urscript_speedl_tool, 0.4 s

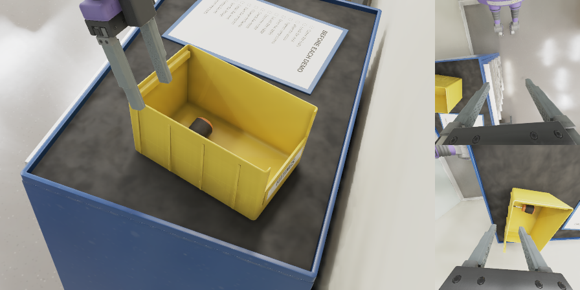R -59 458 487, 29 94 -16, 52 -1 86, 50. L -384 357 559, 0 100 0, -94 0 34, 80. Camera 1591, 5 76 65, 100 -6 0

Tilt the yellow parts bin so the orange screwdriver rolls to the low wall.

speedl(in_tool([0.003, 0.002, 0.008, 0.02, -0.01, 0.08]), a=5) # right
rq_move(96) # right
speedl(in_tool([0.000, 0.000, 0.000, 0.00, 0.00, 0.00]), a=5) # left
rq_move(0) # left
